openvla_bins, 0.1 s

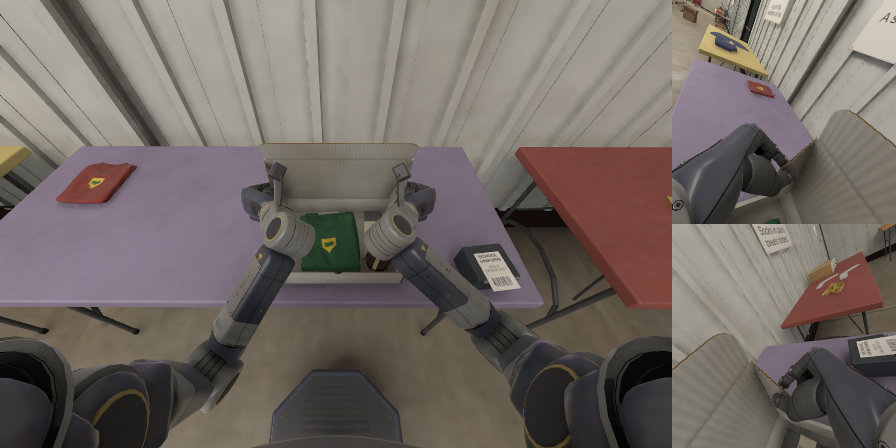R 174 -95 608, -14 -45 88, 99 -8 12, 0, tips 17 39 124, 19 54 126, 7 45 63, -10 43 56, -22 42 51. L -163 -95 607, 14 -45 88, 99 9 -11, 0, tips 16 -39 124, 16 -53 126, 6 -45 63, -10 -43 56, -22 -42 51. Base. Camera 685, 0 -61 -79

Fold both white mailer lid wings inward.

128 134 128 130 128 128 0 128 128 128 128 128 128 128 128 128 128 128 128 128 128 128 128 134 128 130 129 127 0 128 128 128 128 128 128 128 128 128 128 128 128 128 128 128 128 128 128
